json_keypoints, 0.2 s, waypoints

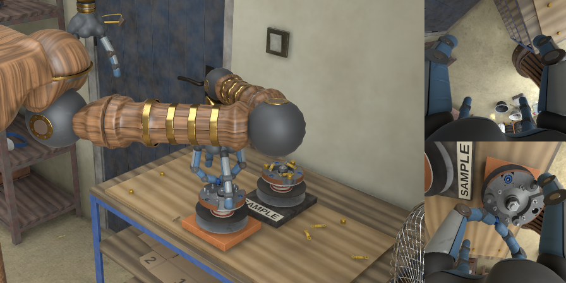R 503 -392 132, -1 -1 -100, -68 73 0, 6, tips 0 -13 162, 117 0 176, 0 13 162, -116 0 177. L 665 187 312, 0 0 -100, 0 -100 0, 195, tips 0 110 179, 110 0 179, 0 -110 179, -110 0 179. Camera -689 -1043 900, 79 44 -43, 50 -87 2
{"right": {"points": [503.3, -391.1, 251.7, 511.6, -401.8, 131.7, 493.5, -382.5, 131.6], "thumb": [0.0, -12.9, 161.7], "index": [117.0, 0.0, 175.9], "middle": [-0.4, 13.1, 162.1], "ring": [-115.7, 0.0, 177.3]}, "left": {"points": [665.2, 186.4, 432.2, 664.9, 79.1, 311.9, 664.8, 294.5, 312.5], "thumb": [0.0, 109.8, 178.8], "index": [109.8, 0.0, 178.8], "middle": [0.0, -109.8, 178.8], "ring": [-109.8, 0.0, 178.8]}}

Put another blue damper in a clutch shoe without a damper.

{"right": {"points": [502.0, -391.8, 247.1, 509.3, -398.9, 127.2, 495.6, -384.3, 127.1], "thumb": [0.0, -6.5, 157.0], "index": [115.4, 0.0, 176.6], "middle": [-0.9, 4.6, 156.1], "ring": [-115.6, 0.0, 177.4]}, "left": {"points": [664.6, 188.0, 432.2, 665.5, 80.5, 312.0, 663.2, 295.9, 312.4]}}
